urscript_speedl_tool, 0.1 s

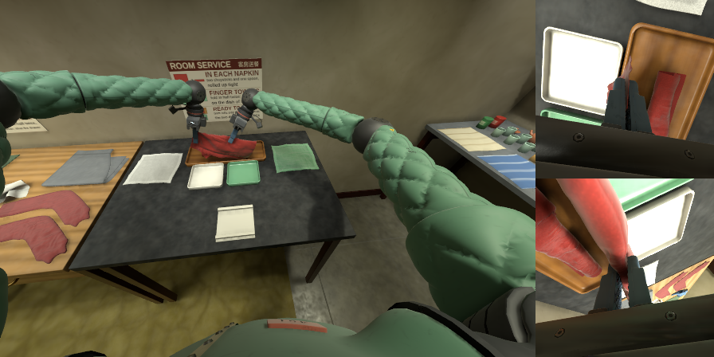R -175 496 725, -51 81 -29, 11 -28 -95, 9. L -333 481 702, -20 97 -16, -11 14 98, 2. Base. Head -7 46. Camera 1432, 0 73 69, 100 0 0

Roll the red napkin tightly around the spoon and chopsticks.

speedl(in_tool([0.000, 0.000, 0.000, 0.00, 0.00, 0.00]), a=5) # right
rq_move(243) # right
speedl(in_tool([0.000, 0.000, 0.000, 0.00, 0.00, 0.00]), a=5) # left
rq_move(248) # left
set_base([0.000, 0.000, 0.00])
set_head([0.00, 0.00])
